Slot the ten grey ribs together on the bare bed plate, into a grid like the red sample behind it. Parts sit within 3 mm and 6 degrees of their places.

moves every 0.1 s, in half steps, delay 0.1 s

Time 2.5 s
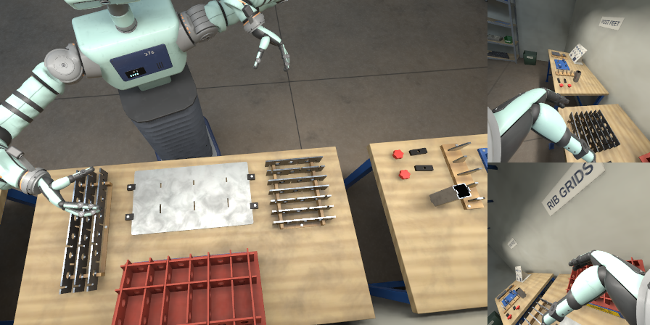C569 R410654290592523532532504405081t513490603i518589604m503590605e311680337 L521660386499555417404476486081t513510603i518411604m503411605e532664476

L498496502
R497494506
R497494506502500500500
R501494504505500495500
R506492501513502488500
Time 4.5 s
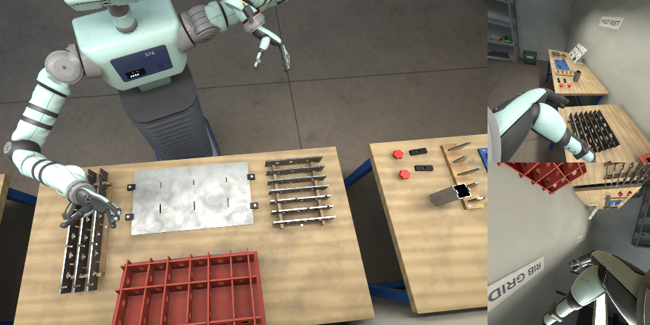C569 R413655268515438423599512509081t513490603i518589604m503590605e322698334 L521660386499555416404476486081t513510603i518411604m503411605e532664475

R501602474608492414500e524532501
R504606485602496414500e525530503
R506610497594502417500e523530503
R507606507587508422500e523528503
R508602517579512427500e521526505
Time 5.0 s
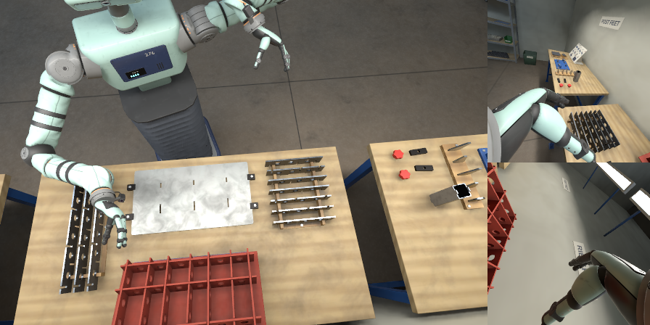C569 R414688262502526404573433484081t513490603i518589604m503590605e328707335 L521660386499555417404476486081t513510603i518411604m503411605e532664475

R507594523572518432500e521524505
R506584528563520441500e521522505
R506574530554522451500e519520504
R504564530545522458500e517516504
R504554528538520465500e515514504
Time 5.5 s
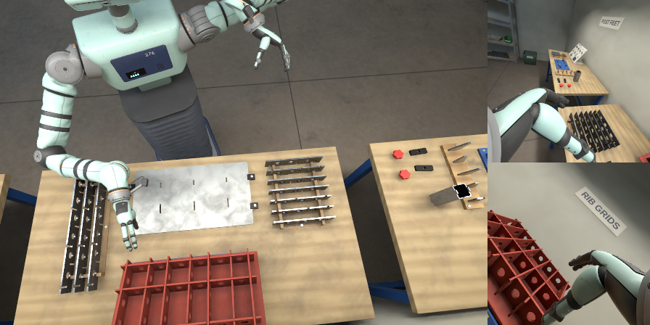C569 R417714269518573434522431431081t513490603i518589604m503590605e333714336 L521660386499555417404476486081t513510603i518411604m503411605e532664475

R501540524531518472500e512510502
R501530520524514481500e510508503
R500520514515510488500e508506501
R499510508507506493500e506504501
R499502504504502498500e504502499
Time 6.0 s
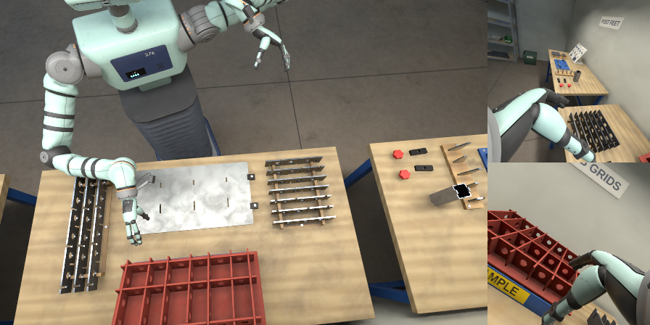C569 R418725275526582448499447415081t513490603i518589604m503590605e336717337 L521660386499555416404476486081t513510603i518411604m503411605e532664475

Re502498500
hold
hold
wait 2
R496494502
hold
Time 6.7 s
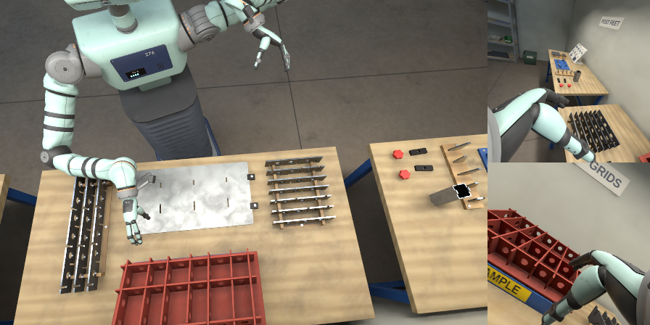C569 R418725275526582449498448415081t513490603i518589604m503590605e336717338 L521660386499555416404476486081t513510603i518411604m503411605e532664476

R496494502
hold
hold
R498506500t500502501i500498501m500498500
R498514500t500507501i500493501m500492500
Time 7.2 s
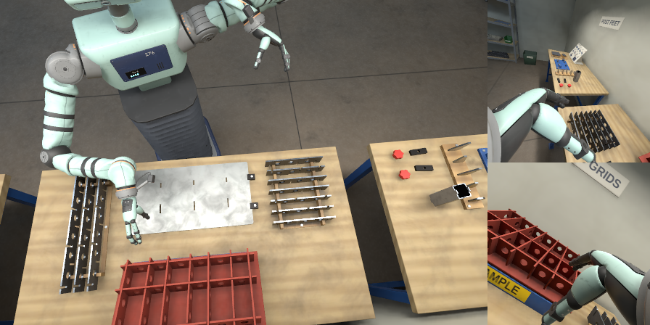C569 R418724276526582449498448415081t513490603i518589604m503590605e336717338 L521660386499555416404476486081t513510603i518411604m503411605e532664476

R498514502t500511501i500489501m500488500
R498512502t500512500i500488500m500488500
Rt500512500i500489500m500488500
Rt500512500i500489500m500488500
Rt500513500i500488500m500488500
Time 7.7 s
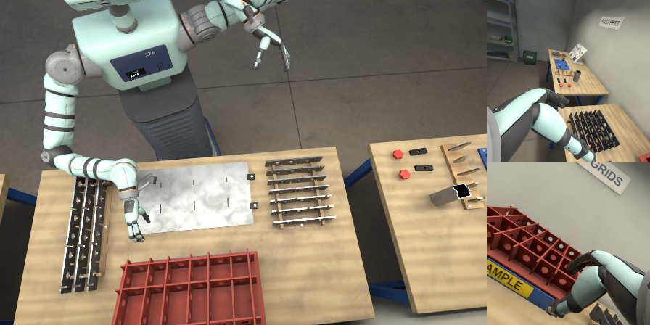C569 R418728275526582449498448415060t513503604i518575605m503576605e336718339 L521660386499555416404476486081t513510603i518411604m503411605e532664476

Rt500513500i500489500m500488500
Rt500511500i500488500m500488500
Rt500510500i500492500m500490500
Rt500503500i500494500m500495500
Rt500503500i500496500m500496500
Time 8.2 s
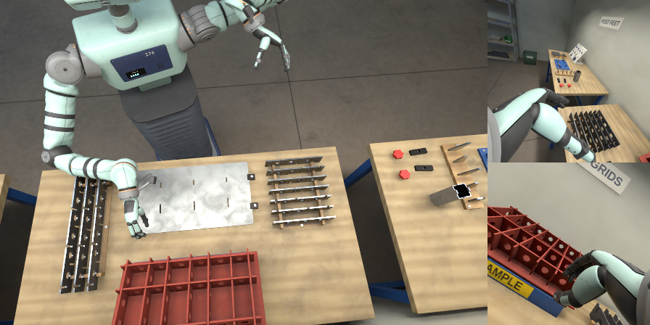C569 R418728275526582449498448415025t513520605i518558606m504558605e336718339 L521660386499555416404476486081t513510603i518411604m503411605e532664476

Rt500502499i500497499m500498499
Rt499500500i500499500m500499500 B501503500
Rt500503499i500497499m500499499 B502509500
Rt501515496i500490497m500495498 B503516501
Rt500502500i500501500m500500501 L509500505500500500500 B504524502
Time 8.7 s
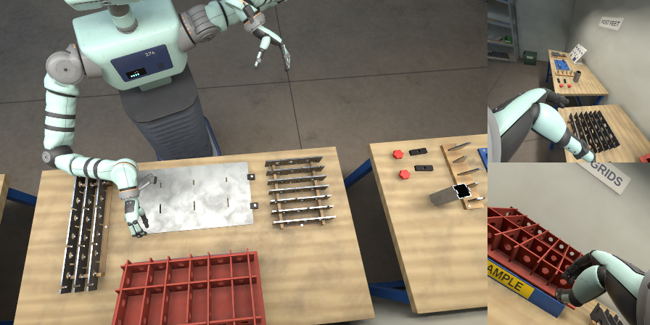C569 R419728276527582449498448415019t512523604i518554605m504554605e337718339 L522660386499555417404476486081t513510603i518411604m503411605e534664476

Rt501508498i500496499m500498500 L509500505 B506532502
Rt500494502i500506502m500503501 B508539502
B509545502
R502498502 B510550502
B511555503
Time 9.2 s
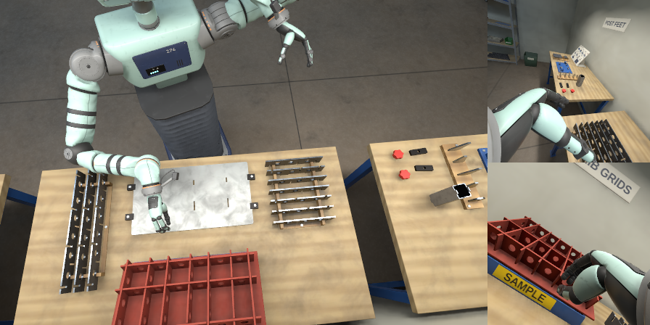C569 R439728279527582449499448415013t513528604i518553605m504554605e357718342 L542660390500555417404476485081t513510603i518411604m503411605e552664480

B512560503
B512563503
B512566504
B513567504
B513567503
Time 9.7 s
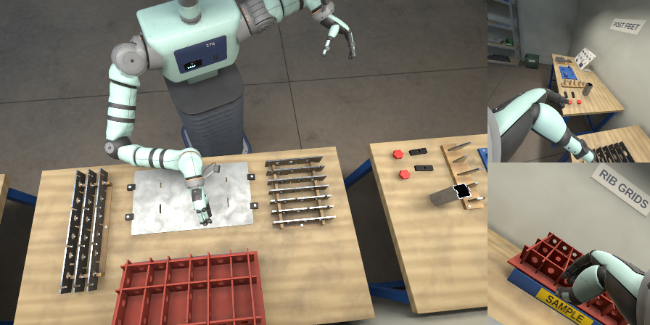C569 R475728286527582450500448415016t513525604i518554605m504554605e392718348 L577660399500555417404476484081t513510603i518411604m503411605e585664489

B513567503
B513566504
B513564504
B512561503
B511557503
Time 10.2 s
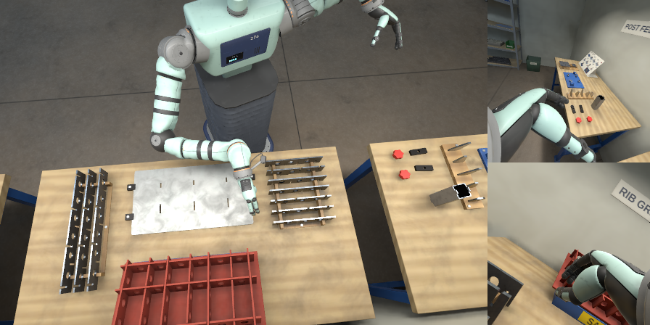C569 R515728294528582450501448415017t513525604i518554605m504554605e430718355 L615660408502555417404476483081t513510603i518411604m503411605e622664498

B510552503
B509546502
B508540502
B507533502
B505526501
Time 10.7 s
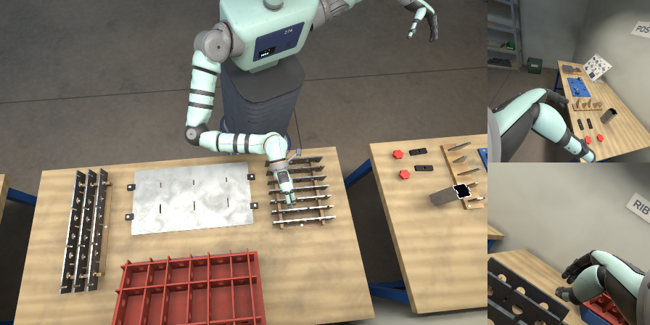C569 R544728301528582450502448415017t513525604i518554605m504554605e459718360 L643660416502555417405476482081t513510603i518411604m503411605e649664505

B503519501
B502511501
hold
hold
hold
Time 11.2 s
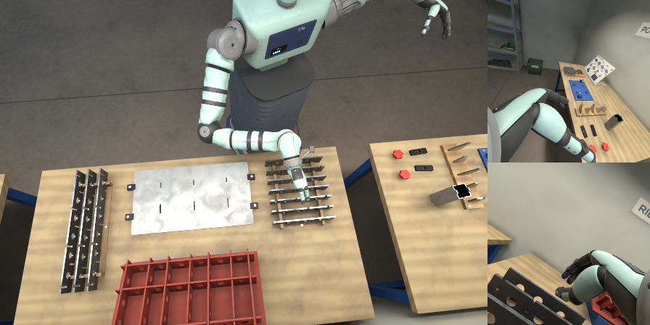C569 R554728303528582450502448415017t513525604i518554605m504554605e468718362 L652660418503555417405476481081t513510603i518411604m503411605e658664508

hold
hold
hold
hold
hold
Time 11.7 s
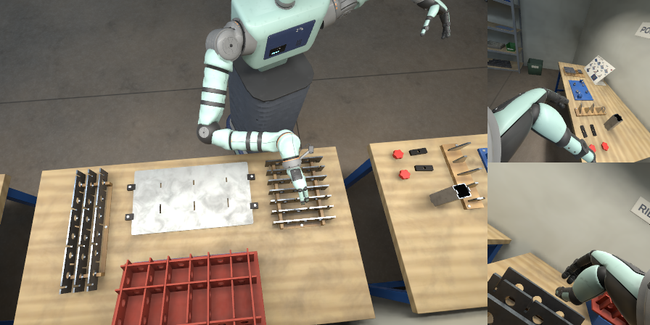C569 R553728303529582450502448415017t513525604i518554605m504554605e468718362 L652660418503555417405476481081t513510603i518411604m503411605e658664508

R498502498506500503500
R499508494513500508500
R503514492522502511500
R507520489528502515500
R506522487531500518500
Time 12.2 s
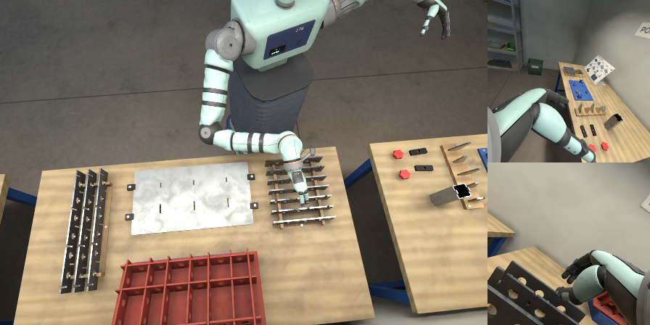C569 R553731302524588459504457410017t513525604i518554605m504554605e471717361 L651660418503555417405476481081t513510603i518411604m503411605e658664508

R504522487533500518500
R504522487533500518500e540474483
R504524487531500518500
R504532487528502517500
R505538489524502513500
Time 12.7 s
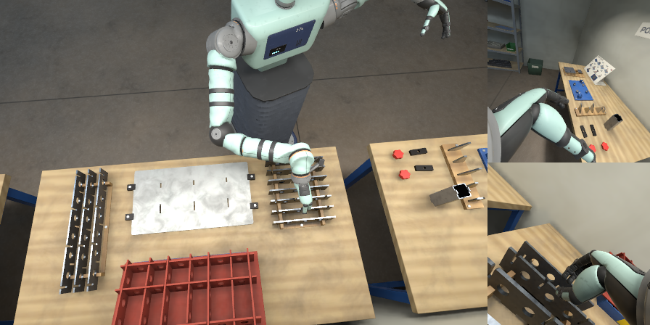C569 R555739299507599488509487401017t513525604i518554605m504555605e482712357 L651660418503555417405476481081t513510603i518411604m503411605e658664508

R501538496515500508500
R498532500
R496518502
hold
R498498500500500500500
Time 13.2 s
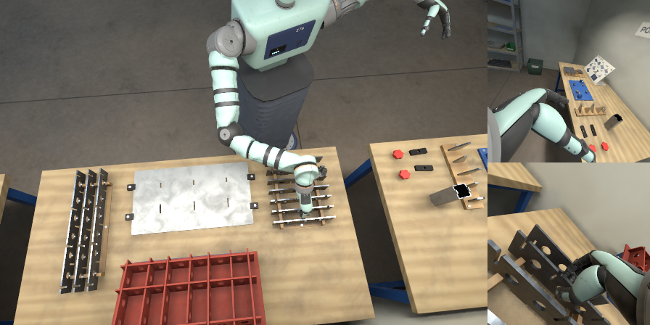C569 R556749298500600500509500400017t513525604i518554605m504555605e488712357 L651660418503555417405476481081t513510603i518411604m503411605e658664508

hold
R498496500
Rt500503500i500497500m500498500
Rt500505500i500494500m500495500
R498498500
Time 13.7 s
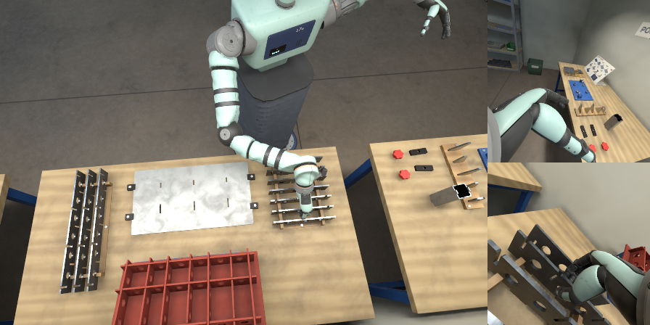C569 R556749297500600500509500400015t513526604i518553606m504554605e488712357 L651660418503555417405476481081t513510603i518411604m503411605e658664508

Rt500504500i500494500m500495500
Rt500504500i500494500m500495500
Rt500504500i500494500m500495500
Rt499504500m500495500
R498498502t500502499i500496498m500499499
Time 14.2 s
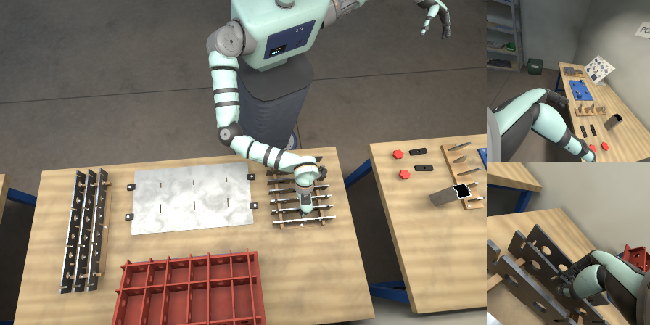C569 R556749297500600500509500400003t513531605i518546607m504547606e488712357 L651660418503555417405476481081t513510603i518411604m503411605e658664508

Rt500507497i499493497m500498498
R498498502t501512496i499490496m500497498
Rt501513495i499489496m500496498
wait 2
R498494502
R498490502
R498474502
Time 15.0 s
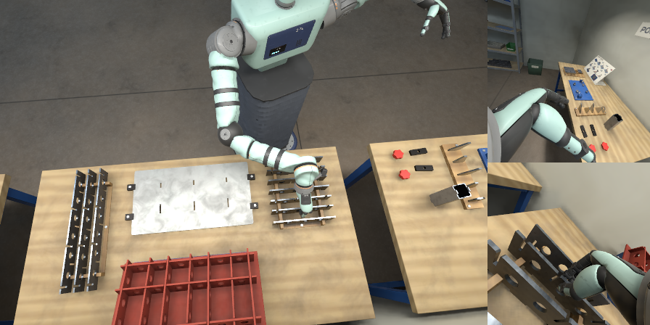C569 R556749297500600500509500400001t513532604i518545606m503546605e488712357 L651660418503555417405476481081t513510603i518411604m503411605e658664508

R496452502
R492426503500496500500
R482404504500492500500
R457410510500484500500e454470486
R431430511500474500500e422478492
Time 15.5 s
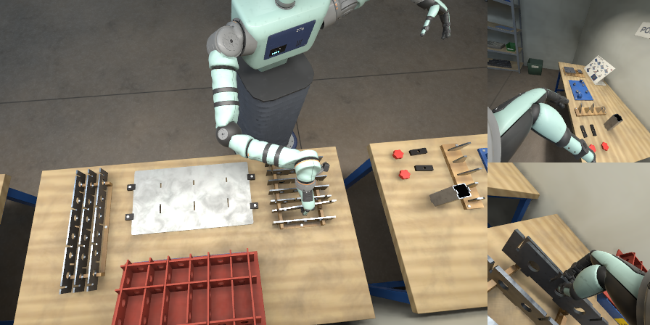C569 R554734298500600500512500401001t513532604i518545606m503546605e486708355 L651660418503555417405476481081t513510603i518411604m503411605e658664508

R415458513500466500500e408490504
R409480514500464500500
R409492514502464500500
R413496513502462500500
R415496513502462500500
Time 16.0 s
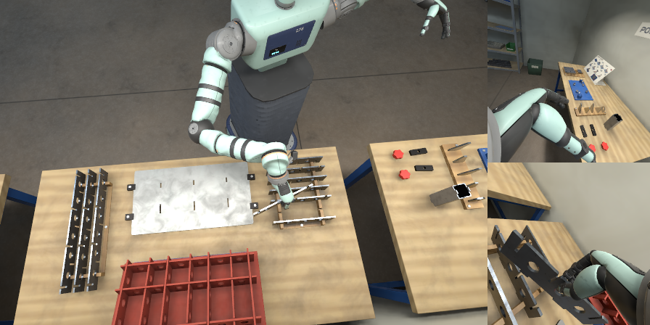C569 R533725301500600499541499409001t513532604i518544606m503546605e461705357 L651660418503555417405476481081t513510603i518411604m503411605e658664508

R415494513502464502500
R415494513500462502500t503513495
R415494513500462500500
R417494515500464498500
R417494515500464500500
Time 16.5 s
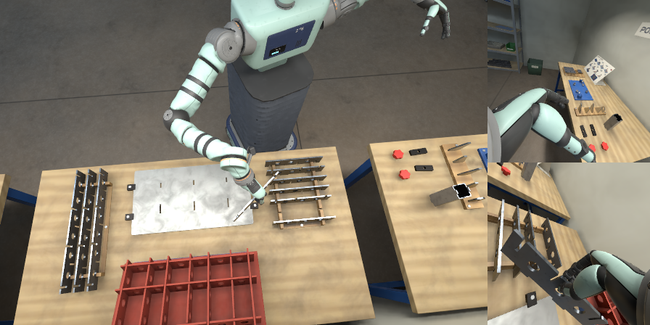C569 R509726304500600499571500429001t513532604i518544606m503546605e440703367 L651660418503555417405476481081t513510603i518411604m503411605e658664508

R417494513502462502500e464496531
R417496513502462500500
R417496515500462500500
R415494515500462502500
R415494515502464502500
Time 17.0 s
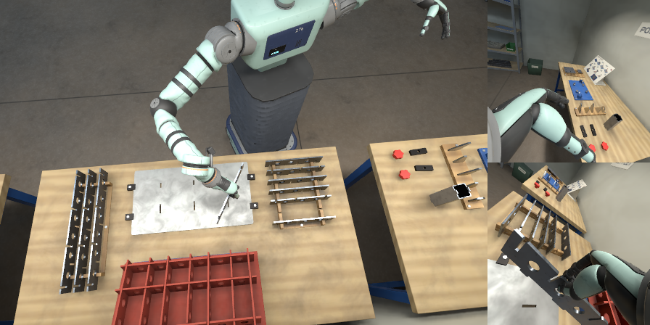C569 R487726308501600499591499459001t513532604i518544606m503546605e429701376 L651660418503555417405476481081t513510603i518411604m503411605e658664508

R415496515502464500500
R413496515500464500500
R413502513500464502500
R421522514500466502500
R433542513500470502500
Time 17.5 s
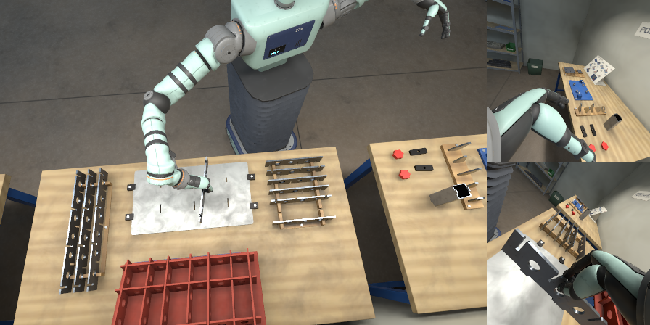C569 R465726311501600500599499489001t513532604i518545606m503546605e425697379 L651660418503555417405476481081t513510603i518411604m503411605e658664508

R457562510500480502500
R481570508500490502500
R495558507
R501536504
R502514504
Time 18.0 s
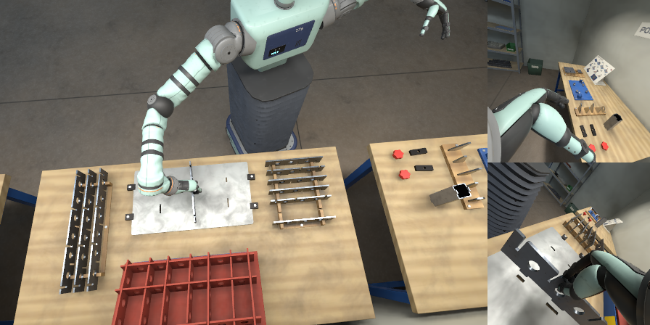C569 R453743313500600500600500509001t513532604i518545606m503546605e427704380 L651660418503555417405477481081t513510603i518411604m503411605e658664508

hold
hold
hold
hold
R502494504
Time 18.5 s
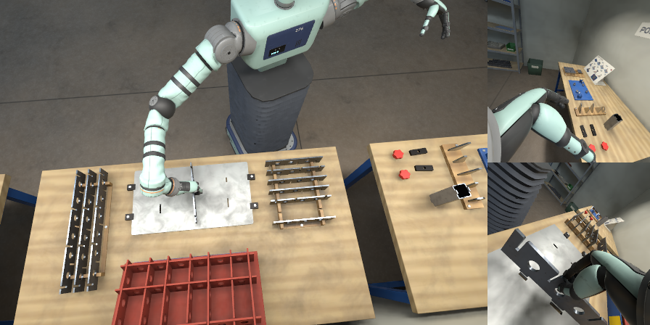C569 R453746313500600500600500509001t513532604i518545606m503546605e427705380 L651660418503555417405476481081t513510603i518411604m503411605e658664508

R504494503
hold
hold
R501492504
hold
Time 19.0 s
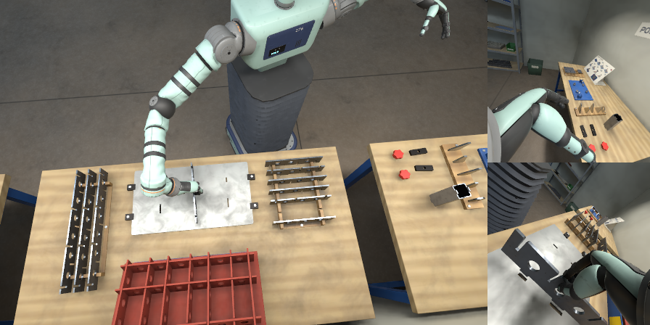C569 R453746313500600500600500509001t513532604i518545606m503546605e428706380 L651660418503555417405476481081t513510603i518411604m503411605e658664508

R500494502
R496496502500502500500
R494498501500506500500
R496498501500506500500
R498498502500504500500
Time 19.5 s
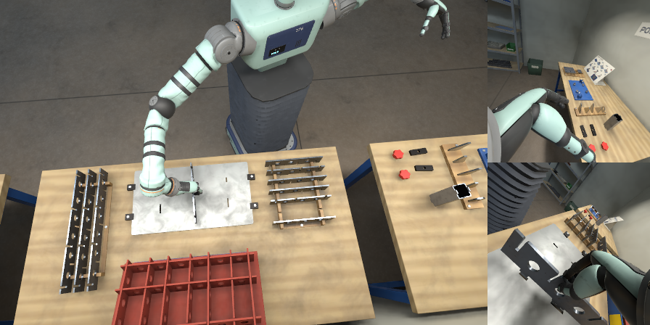C569 R452747313500600500600500507001t513532604i518545606m503546605e427706381 L651660418503555417405476481081t513510603i518411604m503411605e658664508

R498498502
R500498502
R501498504
R501498504
hold
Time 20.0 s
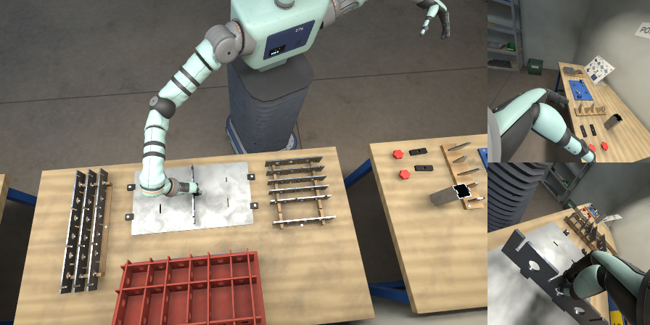C569 R452748313500600500600500505000t513532604i518545606m503546605e427706381 L651660418503555417405476481081t513510603i518411604m503411605e658664508

hold
R500492500
R500490500
hold
R502494502
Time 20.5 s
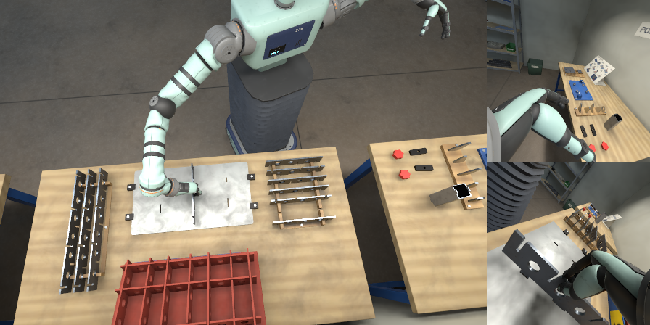C569 R452748313500600500600500505000t513532604i518545606m503546605e428706381 L651660418503555417405476481081t513510603i518411604m503411605e658664508

R502496502t501513495i498489495
R500498502
hold
hold
hold
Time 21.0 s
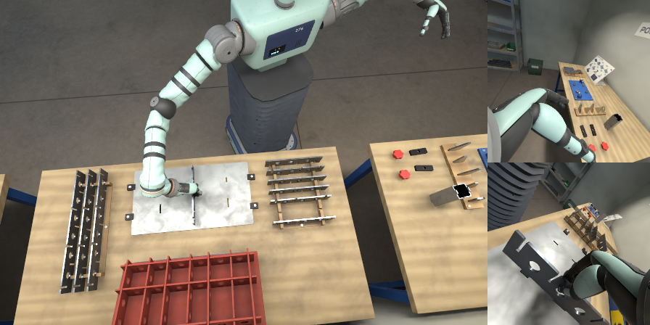C569 R452749312500600500600500505000t513532604i517545606m503546605e428707380 L651660418503555417405476481081t513510603i518411604m503411605e658664508

hold
hold
R501494504500498500500
hold
hold
hold
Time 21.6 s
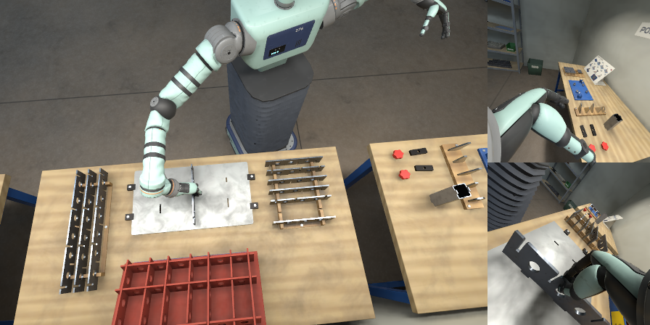C569 R452749313500600500600500506000t513532604i517545606m503546605e428707380 L651660418503555417405476481081t513510603i518411604m503411605e658664508

R500496502
R498498502
R496498502
R496502502t502510497i500492497m500498499
Rt501503499i500497499m500499500
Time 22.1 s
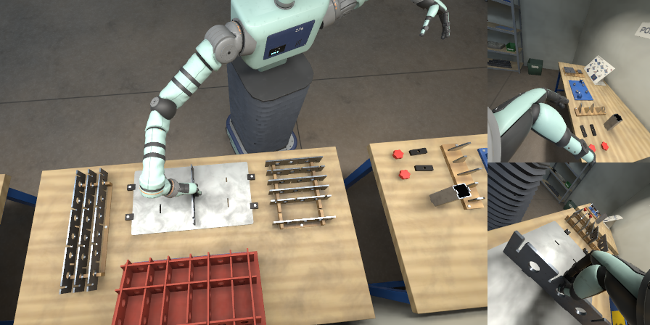C569 R451749313500600500600500506000t513532604i517545606m503546605e428707380 L651660418503555417405476481081t513510603i518411604m503411605e658664508

R500498500t500499500i500501500m500501500
R500498500t500499500i500502500m500502500
R500492502t500499500i500502500m500503500
R500474502t500498500i500503500m500503500
R504454503498502500500t500494499i499507499m500506500e490488503
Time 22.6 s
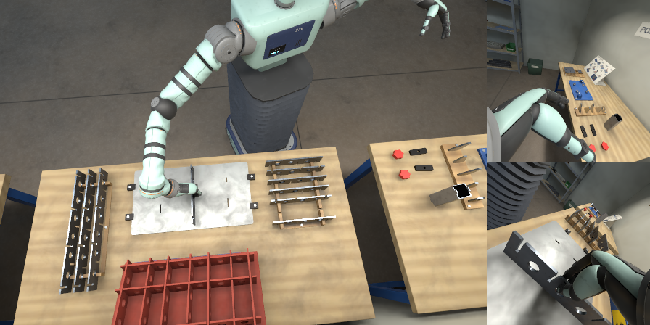C569 R451749312500600500600500506005t513530605i517547606m503548605e428707380 L651660418503555417405476481081t513510603i518411604m503411605e658664508

R520434512496508497500t500494500i500507500
R535422518493516495500t500496500
R553442523491524493500i501503500
R568470530489530491500
R577486530487534490500
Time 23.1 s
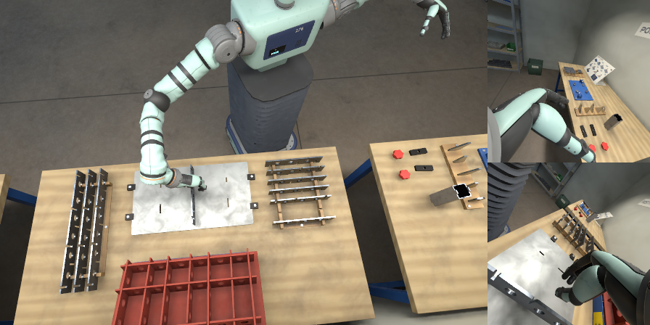C569 R457735314501600496600498497016t513524604i517554606m503553605e422703386 L651660418503555417405476481081t513510603i518411604m503411605e658664508

R578492530487534490500e496544545
R578492530489534489500e503544536
R580492530491536491500e505536526
R582496528493536491500
R582496526493536493500
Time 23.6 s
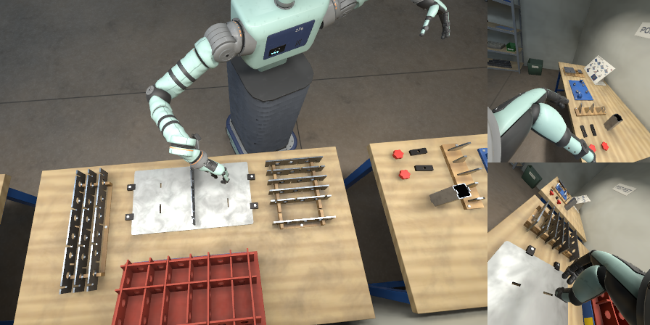C569 R481732323505598482592488462017t513524604i517554605m503554605e421713396 L651660418503555417405476481081t513510603i518411604m503411605e658664508

R584496527495536495500e525526489
R586496525497536494500e537532475
R586496523499536494500e546530462
R586496523501536494500e558532450
R583496520505536493500e573532444
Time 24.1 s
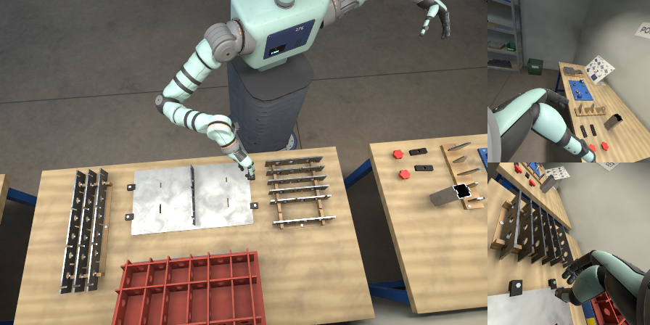C569 R504732329503597477572482433017t513524604i517554605m503554605e429720391 L651660418503555417405476481081t513510603i518411604m503411605e658664508

R583496518507536495500e587530442
R583496518507536495500e602528445
R583496518509536495500e611528451
R581498516512534496500e620526460
R578498512514534498500
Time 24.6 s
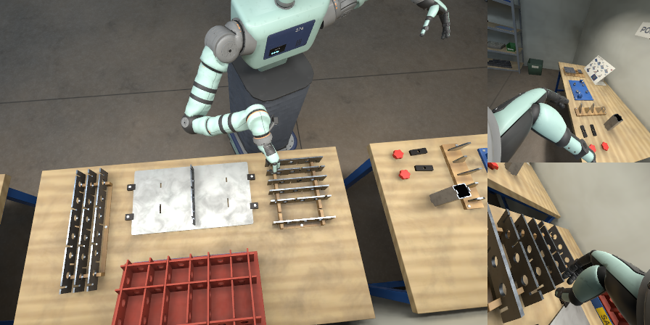C569 R528732334500599483544485411017t513524604i517554605m503554605e454729376 L651660418503555417405476481081t513510603i518411604m503411605e658664508

R578500510516534496500
R574506511514532496500
R562528510512526498500
R547548508510520499500
R523550505506512497500
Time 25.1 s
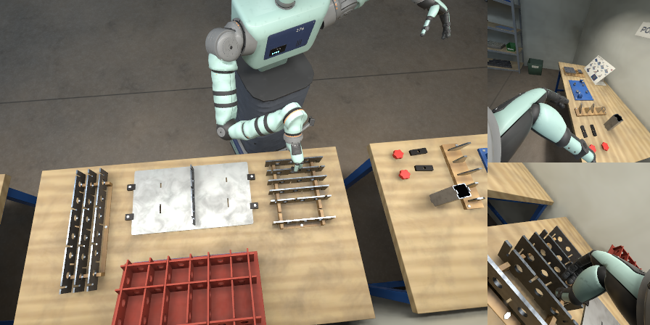C569 R548734336499600496517496402017t513524604i517554605m503554605e486734374 L652660418503555417405476481081t513510603i518411604m503411605e658664508

R502544502
R496538501e473496495
R496528501e479496495
R496514501e490498497
Re496500499
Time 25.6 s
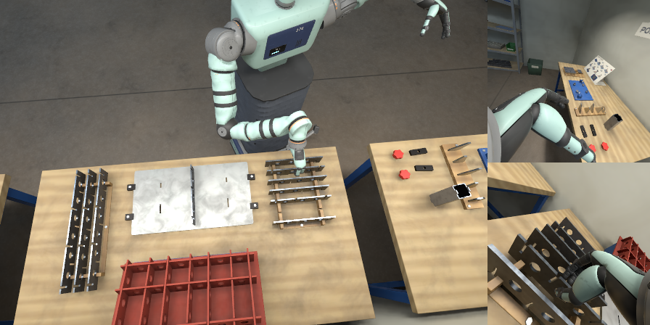C569 R553747337500600500510500400017t513524604i517554605m503554605e484735375 L651660418503555417405476481081t513510603i518411604m503411605e658664508

R498498502
hold
hold
hold
R496498499
R494498499
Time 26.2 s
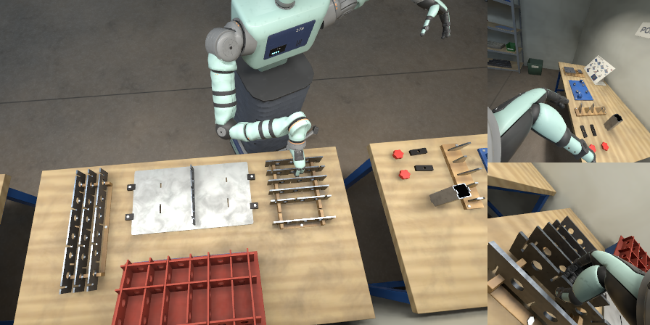C569 R553748337500600500510500400017t513524604i517554605m503554605e483735375 L651660418503555417405476481081t513510603i518411604m503411605e658664508

hold
hold
hold
R498500500500502500500t500505500i500495500m500496500
R498502500
Rt500505500i500495500m500496500
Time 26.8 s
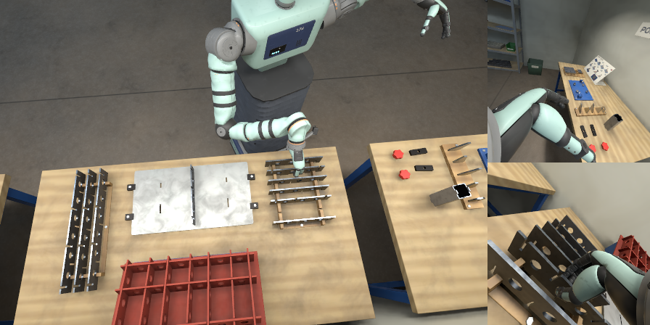C569 R552749337500600500509500400014t513526605i517552605m503552605e483735375 L651660418503555417405476481081t513510603i518411604m503411605e658664508

Rt500505500i500495500m500496500
Rt500504500i500495500m500496500
Rt500505500i500495500m500496500
Rt500505500i500494500m500495500
Rt500501499i500498499m501500500
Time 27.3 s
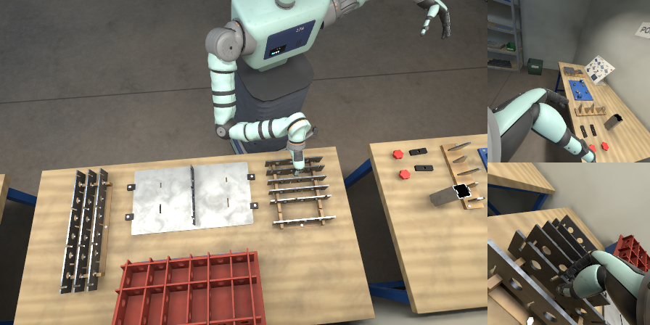C569 R552749337500600500509500400003t513531605i518546606m503547605e483735375 L651660418503555417405476481081t513510603i518411604m503411605e658664508

Rt500506498i500495498m501499499
Rt501511495i499493496m501498498
Rt501514495i499491496m500496498
hold
R498494500
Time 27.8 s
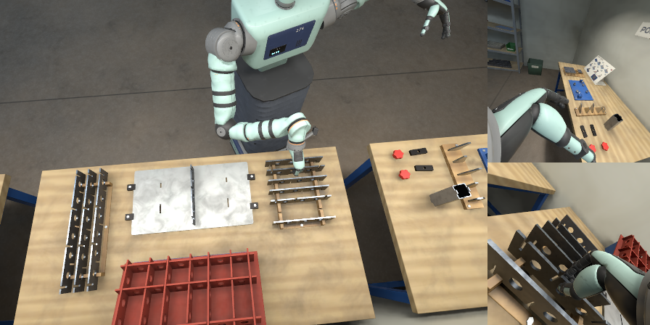C569 R552749337500600500509500400001t513533604i517546605m504546605e483735375 L651660418503555417405476481081t513510603i518411604m503411605e658664508

R498488500
R498474500
R496456502
R494430501500498500500e534494498
R488406500500494500500e546492498
